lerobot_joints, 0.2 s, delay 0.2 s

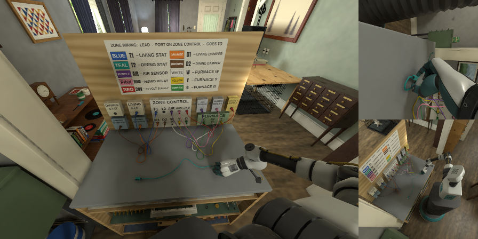R joints -32 73 96 138 -42 -154, 319 -405 871, 67 10 -74, -16 99 0, 14, tips 18 28 124, 15 70 126, 6 43 74, -10 40 66, -21 39 59. Torso joints 443. Base. Head -25 39. Camera 68 -42 1557, 71 -32 -63, -42 -91 0
{"j1.pos": -32.3, "j2.pos": 73.3, "j3.pos": 95.9, "j4.pos": 138.0, "j5.pos": -41.9, "j6.pos": -154.2, "grip.pos": 14, "thumb_x.pos": 18.3, "thumb_y.pos": 28.0, "thumb_z.pos": 123.9, "index_x.pos": 15.0, "index_y.pos": 70.0, "index_z.pos": 125.8, "middle_x.pos": 6.1, "middle_y.pos": 43.1, "middle_z.pos": 74.1, "ring_x.pos": -9.8, "ring_y.pos": 40.1, "ring_z.pos": 65.8, "little_x.pos": -21.3, "little_y.pos": 38.7, "little_z.pos": 59.2, "t1.pos": 442.8, "forward.pos": 0.0, "left.pos": 0.0, "turn_left.pos": 0.0, "pan.pos": -24.8, "tilt.pos": 39.0}

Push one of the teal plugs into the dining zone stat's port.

{"j1.pos": -40.0, "j2.pos": 86.4, "j3.pos": 96.8, "j4.pos": 159.8, "j5.pos": -37.8, "j6.pos": -166.6, "grip.pos": 17, "thumb_x.pos": 15.4, "thumb_y.pos": 25.0, "thumb_z.pos": 124.9, "index_x.pos": 14.9, "index_y.pos": 68.7, "index_z.pos": 125.2, "middle_x.pos": 6.1, "middle_y.pos": 43.3, "middle_z.pos": 74.4, "ring_x.pos": -9.8, "ring_y.pos": 40.0, "ring_z.pos": 65.6, "little_x.pos": -20.7, "little_y.pos": 38.8, "little_z.pos": 58.4, "t1.pos": 442.8, "forward.pos": 0.0, "left.pos": 0.0, "turn_left.pos": 0.0, "pan.pos": -24.8, "tilt.pos": 39.0}
